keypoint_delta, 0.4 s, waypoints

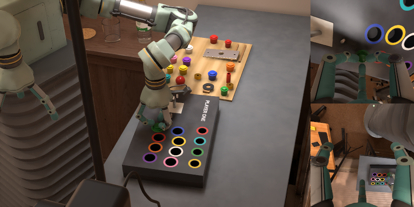R -365 748 943, 0 100 0, 67 0 74, 142, tips 0 -82 147, 71 41 147, -71 41 147. L -35 954 1120, 0 100 0, 58 0 -82, 19, tips 0 18 133, 15 -9 132, -15 -9 132. Base. Camera 1022, -3 61 79, 100 5 0

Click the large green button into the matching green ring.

R500500500 L500507500491501510507501488t500493500i494504500m506504500 B500500500
